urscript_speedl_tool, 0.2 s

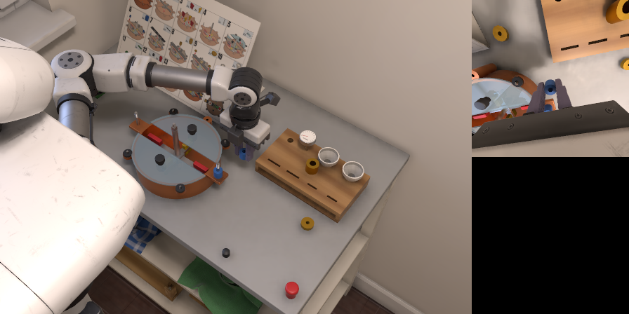R 26 1033 802, 1 100 0, 80 -1 -61, 21. Base. Camera 1949, 0 80 61, 100 -1 0

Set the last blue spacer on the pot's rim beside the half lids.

speedl(in_tool([-0.020, -0.226, -0.053, 0.00, 0.00, 0.00]), a=5)
rq_move(255)
set_base([0.000, 0.000, 0.00])
